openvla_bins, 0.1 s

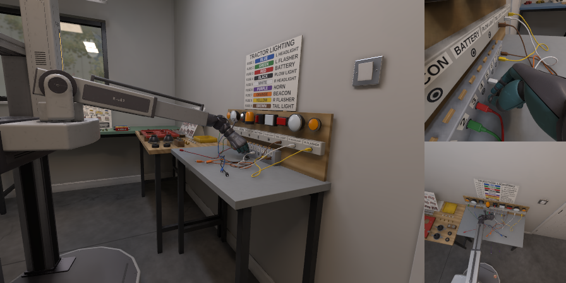R 201 54 1214, 52 70 48, 41 29 -86, 0, tips 16 39 122, 17 57 121, 6 36 86, -8 32 78, -18 31 69. Base. Camera 1074, 2 -99 -17

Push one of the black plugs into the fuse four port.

123 125 126 128 128 128 0 128 125 128 128 130 129 128 128 128 128 128 128 128 128 128 128 128 128
